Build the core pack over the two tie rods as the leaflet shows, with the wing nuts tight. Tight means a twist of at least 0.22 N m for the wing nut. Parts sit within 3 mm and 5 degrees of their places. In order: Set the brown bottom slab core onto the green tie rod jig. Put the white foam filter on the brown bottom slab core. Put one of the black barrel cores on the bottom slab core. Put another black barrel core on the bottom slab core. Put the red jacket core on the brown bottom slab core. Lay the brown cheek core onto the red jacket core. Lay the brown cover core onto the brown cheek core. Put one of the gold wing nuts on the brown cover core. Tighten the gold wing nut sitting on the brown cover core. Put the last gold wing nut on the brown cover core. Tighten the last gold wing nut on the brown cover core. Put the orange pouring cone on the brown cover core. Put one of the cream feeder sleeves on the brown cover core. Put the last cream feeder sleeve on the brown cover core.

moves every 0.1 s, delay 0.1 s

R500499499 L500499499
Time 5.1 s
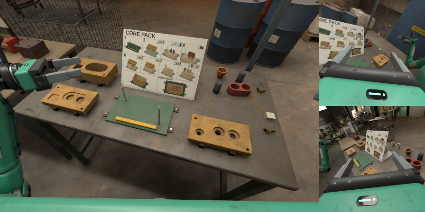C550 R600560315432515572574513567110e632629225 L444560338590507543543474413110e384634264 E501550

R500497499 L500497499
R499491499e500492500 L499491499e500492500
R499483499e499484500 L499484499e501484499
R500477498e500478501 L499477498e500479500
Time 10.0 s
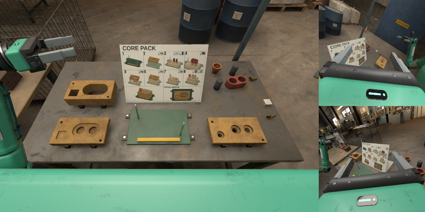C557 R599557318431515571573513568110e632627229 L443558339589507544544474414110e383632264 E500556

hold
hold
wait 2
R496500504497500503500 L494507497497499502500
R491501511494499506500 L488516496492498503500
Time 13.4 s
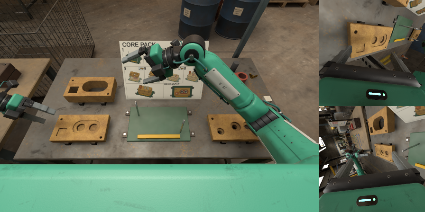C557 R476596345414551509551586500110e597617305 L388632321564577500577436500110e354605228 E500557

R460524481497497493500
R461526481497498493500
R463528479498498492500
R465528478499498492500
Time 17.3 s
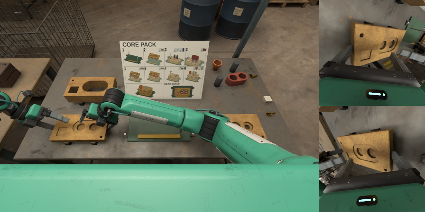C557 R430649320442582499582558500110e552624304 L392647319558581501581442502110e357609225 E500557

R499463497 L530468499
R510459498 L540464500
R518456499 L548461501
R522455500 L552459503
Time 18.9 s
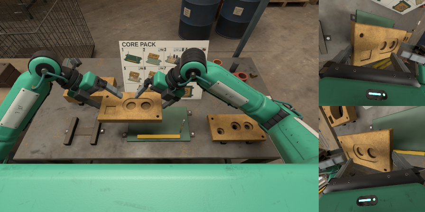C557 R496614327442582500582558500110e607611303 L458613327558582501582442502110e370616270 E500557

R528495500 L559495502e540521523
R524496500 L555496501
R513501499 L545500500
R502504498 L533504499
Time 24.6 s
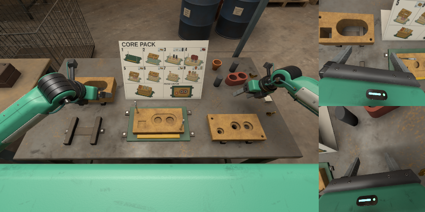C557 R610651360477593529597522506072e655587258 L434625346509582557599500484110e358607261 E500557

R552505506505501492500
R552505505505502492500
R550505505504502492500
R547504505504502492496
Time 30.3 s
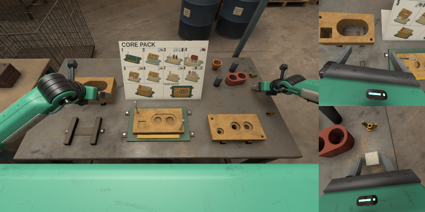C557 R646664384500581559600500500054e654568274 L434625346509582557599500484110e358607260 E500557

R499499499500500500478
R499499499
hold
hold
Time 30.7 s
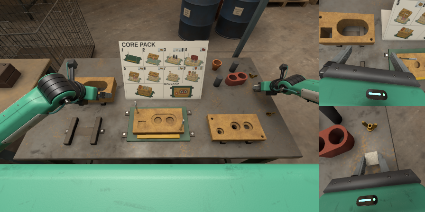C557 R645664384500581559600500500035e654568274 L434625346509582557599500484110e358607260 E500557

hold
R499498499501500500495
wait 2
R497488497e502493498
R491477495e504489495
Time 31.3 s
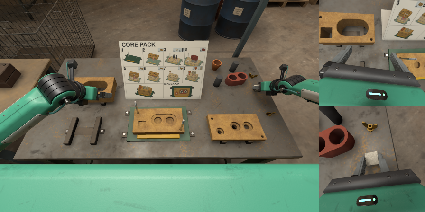C557 R645664384500580560600500500035e654568274 L434625346509582557599500484110e358607260 E500557

R476477490
R461482485
R454485482
R452486481
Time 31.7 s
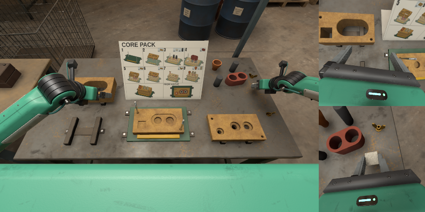C557 R638656381500580560600500500035e657564270 L434625346509582557599500484110e358607260 E500557

R451486481
R452486482e499500503
R452487481e498499506
R452487481e496500510
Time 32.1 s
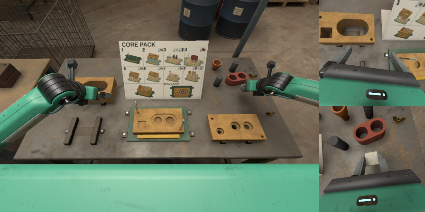C557 R614649373500580560600500500035e657564268 L434625346509582557599500484110e358607260 E500557

R452487481
R452488481
R451490481
R451491481
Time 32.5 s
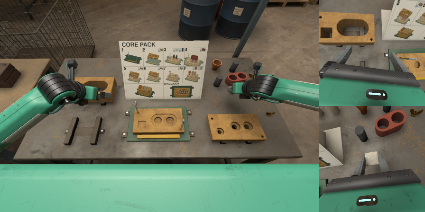C557 R593644365500580560600500500035e656565272 L434625346509582557599500484110e358607260 E500557

R451492481e486508526
R452493481e483508529
R451495481e480509532
R451497481
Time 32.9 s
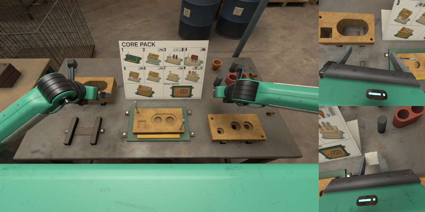C557 R572641357500580560600500500035e650569282 L434625346509582557599500484110e358607260 E500557

R451498481
R451498481
R451499481e464515536
R450500481e459515537
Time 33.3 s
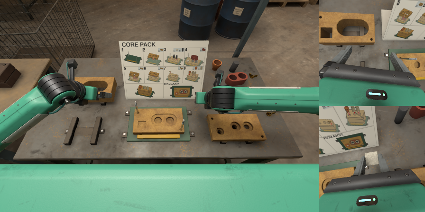C557 R550640349500580560600500500035e639576297 L434625346509582557599500484110e358607260 E500557

R451499481e456516534
R451499480
R451499481
R452500481
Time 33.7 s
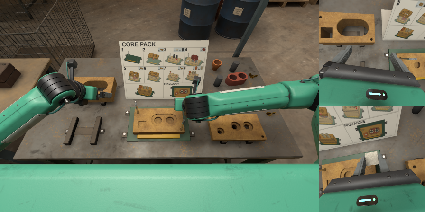C557 R528640341500580560600500500035e620583312 L434625346509582557599500484110e359607260 E500557

R452500481e446513522
R452502481e442496526
R452505481499499500500e438482527
R452509481e435476524
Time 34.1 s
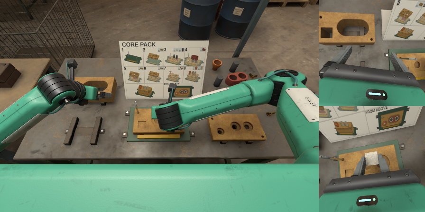C557 R506640333500580560600500500035e595587323 L434625346509582557599500484110e359607260 E500557

R456512482e435478516
R460514483500500500500e445493507
R472516488e465509499
R485516492e482514496
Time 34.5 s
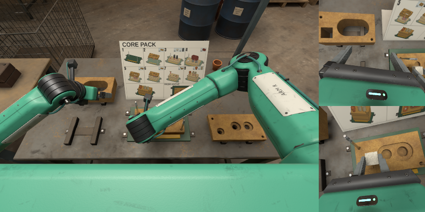C557 R486646325500580559600499501035e568580330 L434625346509582557599500484110e359607260 E500557

R495509497e493507498
hold
hold
hold
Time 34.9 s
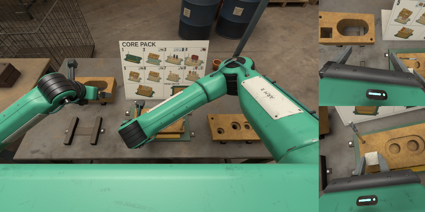C557 R481650324500581559600500501035e563583329 L434625346509582557599500484110e359607260 E500557

hold
hold
R503500499
hold
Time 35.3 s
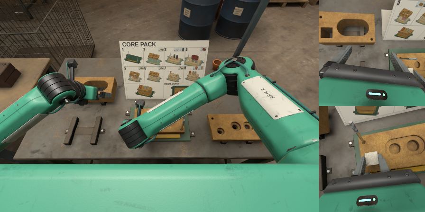C557 R481650324500581559600500501035e563583329 L434625346509582557599500484110e359607260 E500557

hold
hold
R501503499
R500508499500501500500
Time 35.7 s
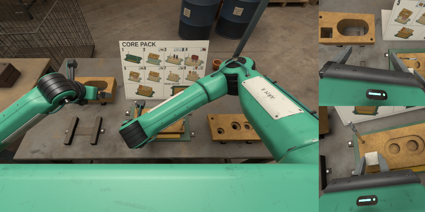C557 R482651324500581559600500501035e564584329 L434625346509582557599500484110e359607260 E500557

R500509499
R501507499
hold
hold
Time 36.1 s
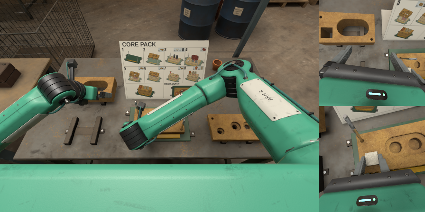C557 R482654324500581559600500500035e563586329 L434625346509582557599500484110e359607260 E500557

R500500499
hold
R501499499500500500519
hold
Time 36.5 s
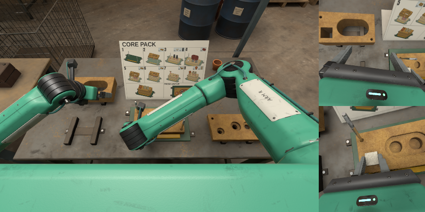C557 R482655324500581559600499500037e563586329 L434625346509582557599500484110e359607260 E500557

hold
hold
R501497499
R501487499
R504476500e502480506
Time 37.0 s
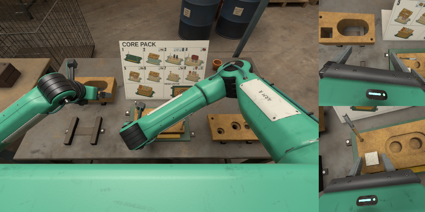C557 R482654324500581559600499500054e563586329 L434625346509582557599500484110e359607260 E500557

R518470506e516470508
R533470512500501500500e533471506
R542473516500502500500e545474503
R545475518500502500503e550475499
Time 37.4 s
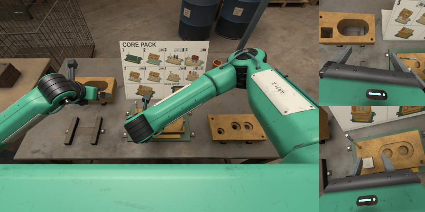C557 R489643327501581559600499499054e571576331 L434625346510582557599500484110e359607260 E500557

R547477519500502500500e552476494
R547478519500502500500e554475490
R547480520500502500500e554478485
R547484520500502500500e554481481
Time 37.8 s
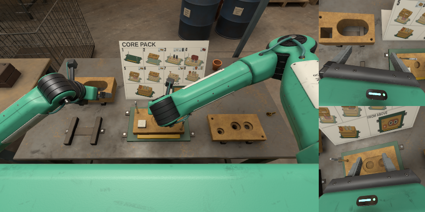C557 R509633335502581559600500497057e594564329 L434625346510582557599500484110e359607260 E500557

R549490522500502500500e553483477
R549495524500502500503e551485474
R548497526
R546499527500502500500
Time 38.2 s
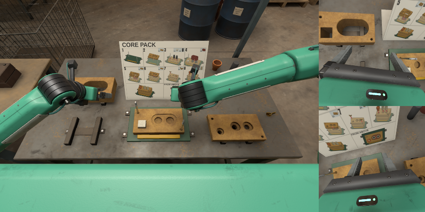C557 R530628345503581559600500494060e617557319 L434625346509582557599500484110e358607260 E500557

R544499529500502500500
R544500532500502499500e529493476
R543502533500502500500e523492478
R541504534500502500500
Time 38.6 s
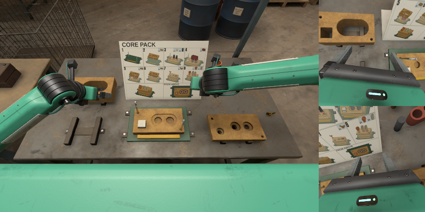C557 R550628359505581558600500491060e633554306 L434625346509582557599500484110e358607260 E500557

R539509534
R538514534500502500503
R536518534e505503495
R535519534501502500500
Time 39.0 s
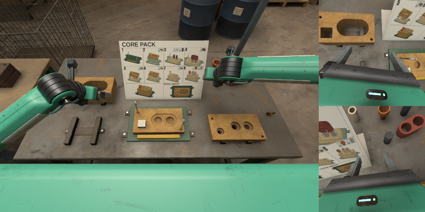C557 R568632374507582557599500489063e640554299 L434625346509582557599500484110e358607260 E500557

R534518533
R533517531500501500500
R526514525500501500500
R518510517500501500500
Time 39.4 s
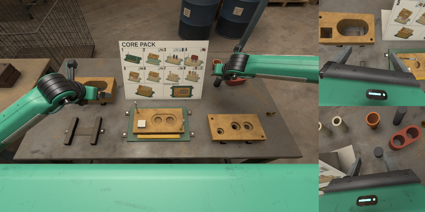C557 R584641389508582557599500487063e640557299 L434625346509582557599500484110e358607260 E500557

R509505508
hold
hold
hold
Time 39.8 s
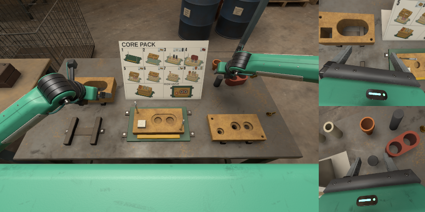C557 R589644394508582557599500486063e639558299 L434625346509582557599500484110e358607260 E500557

hold
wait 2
R499499499e497498503
Re497497504 Le502503501
hold
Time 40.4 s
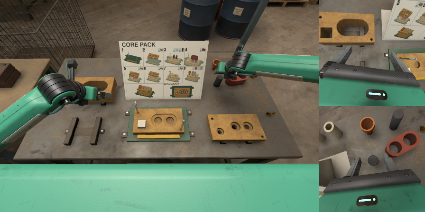C557 R588645394508582557599500486063e639559300 L434626346509582557599500484110e358607260 E500557

hold
hold
R500512499500500500497
R499524500501500500490
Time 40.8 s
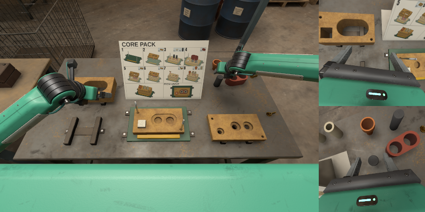C557 R588644394509582557599500486063e639557300 L434625346509582557599500484110e359607260 E500557

R499526500
R500520500
R501511499
R500502498500500500500
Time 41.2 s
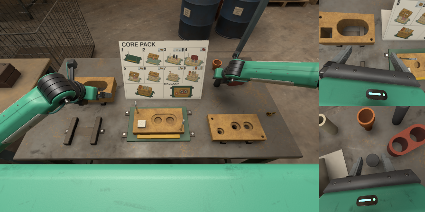C557 R588655395509581558599500486053e637563302 L434625346509582557599500484110e359607260 E500557

hold
R499499499500500500476
hold
R500499499
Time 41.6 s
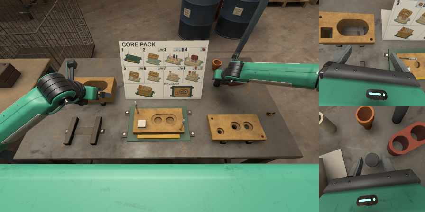C557 R588655395509581558599500486043e637564302 L434625346509582557599500484110e359607260 E500557

hold
hold
R500499499500500500492
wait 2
R498487497e501491500
R494475493500498500500e504486497
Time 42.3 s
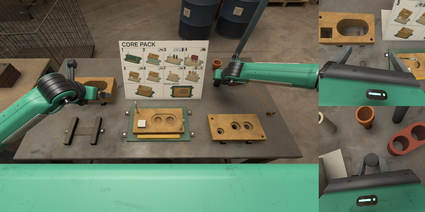C557 R588655394509581557599500486035e637564302 L434625346509582557599500484110e358607260 E500557

R484470481500495500500e508485493
R475471469500492500500e509487491
R469471464500490500500e509489490
R467472463500490500500e507489492
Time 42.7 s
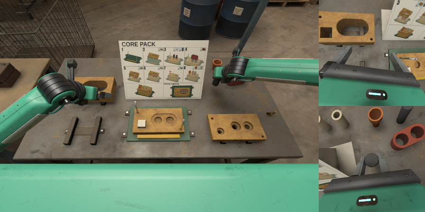C557 R580642385503581558600500495035e641558298 L434625346509582557599500484110e358607260 E500557

R467476463500490500500e505490495
R465479462500489500500e502491497
R462485461500489500500
R460492460500489500500
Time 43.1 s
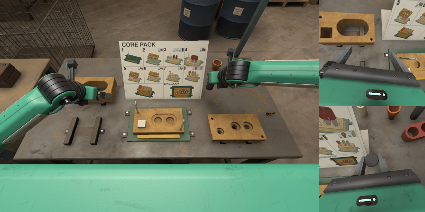C557 R565633369494581558599499511035e643553295 L434625346509582557599500484110e359607260 E500557

R457497462500490500500e490503514
R455499465500490500500e483502520
R454499468499489500500e478503523
R453500470499489500500e475506525
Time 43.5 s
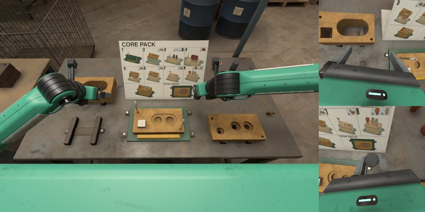C557 R545631353485581556596499526035e639554300 L434625346509582557599500484110e359607260 E500557

R452502472500490500500e470508528
R450505474500490500500e465511530
R450508475500490501500e461512529
R451510477500490501500e460515526
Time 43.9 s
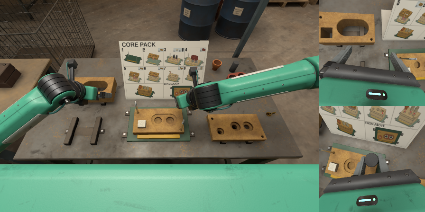C557 R523633342477582553591499541035e626557313 L434625346509582557599500484110e359607260 E500557

R452510477500490500500e458516524
R455511479500490500500e459516520
R467513484500493501500e469514513
R482514490500496501500
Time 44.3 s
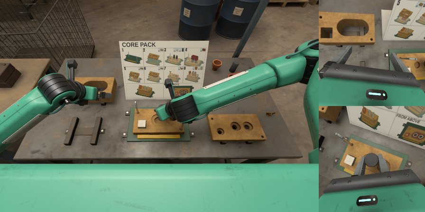C557 R502639333469582549584499554035e608565323 L434625346509582557599500484110e359607260 E500557

R493508495
R500502498500499500500
R501499499
hold
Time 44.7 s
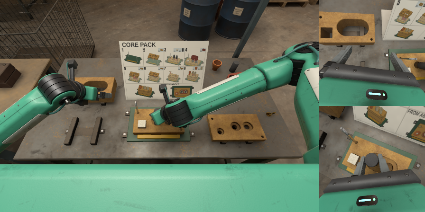C557 R499643331468582548583500556035e603568325 L434625346509582557599500484110e359607260 E500557

R501499499
R502504499
R502509499
R502511499
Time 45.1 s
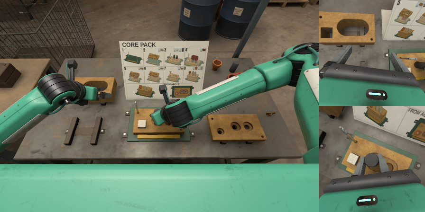C557 R499644331468582548583500556035e603569325 L434625346509582557599500484110e359607260 E500557

R501511499
R501510499
R501508499
R501505499
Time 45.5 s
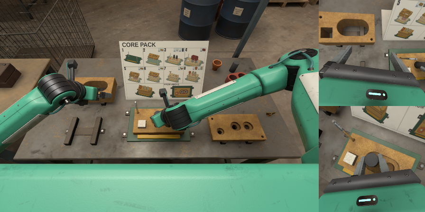C557 R499649331468582548583500556035e603573324 L434625346509582557599500484110e359607260 E500557

hold
hold
R501500499500500500518
Re498498501
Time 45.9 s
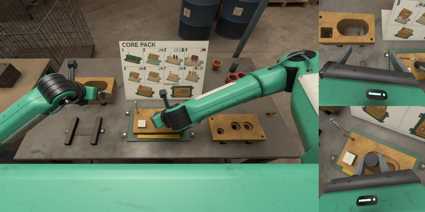C557 R500650331468581548583500556035e603574324 L434625346509582557599500484110e359607260 E500557

hold
R500499499
R500492498
R501481498
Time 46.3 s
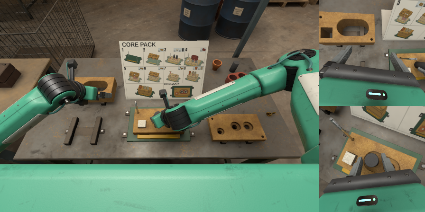C557 R499650331468582548583500556053e602573324 L434625346509582557599500484110e359607260 E500557

R503470500500501500500e503479502
R506461503500502500500e505469502
R512458508499503499500e513467498
R521458515499506499500e522466493
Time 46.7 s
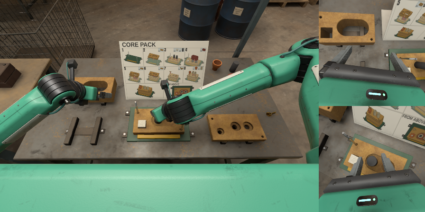C557 R501636332469582548584500555053e604565325 L434625346509582557599500484110e359607260 E500557

R530464522499508499503e527468488 Le501501502
R536473527498509499500e532475483
R540483530498509499500e534482480
R542492531499508500500e532490478
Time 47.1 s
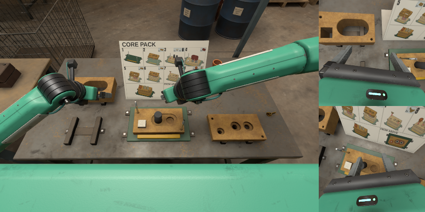C557 R515621343476583550590500544056e616551320 L434625346509582557599500484110e359607260 E500557

R543498532499508499500e529495479
R544500533499509499500e526496480
R543499532499508499503e523496481
R543499532498508499500e519496483
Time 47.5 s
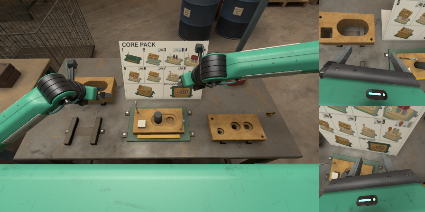C557 R534621358483585551595500532056e628548310 L434625346509582557599500484110e359607260 E500557

R543500533498509500500e514498486
R542500533499509500500e513499487
R542499532499508499504e511499489
R543499532499508499500e507500492
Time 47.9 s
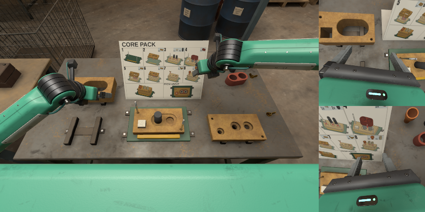C557 R553621373490586550598500520060e636546303 L434625346509582557599500484110e359607260 E500557

R542499531499508500500e505499494
R543501531498508500500
R542503532498509500500
R542507532499509499500
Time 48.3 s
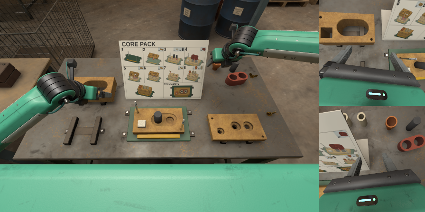C557 R572621387496588548600500508060e639546299 L434624346509582557599500484110e358607260 E500557

R541509531499508499500
R541511530499508500500e493506509
R540514530499509500503
R539517530499509500500
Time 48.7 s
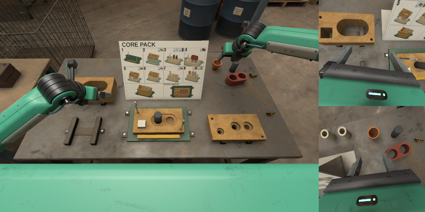C557 R590627401503589546600500495060e638549301 L434625346509582557599500484110e358608260 E500557

R538520529499508500500
R538521529499508500500
R537523528499508500500
R535523527499508500500
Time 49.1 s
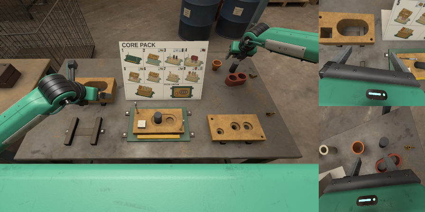C557 R606635413507590543599500483063e633555306 L434626346509582557599500484110e358607260 E500557

R530519523499507500500
R522514517499505500500
R513508509500503499500
R505503503
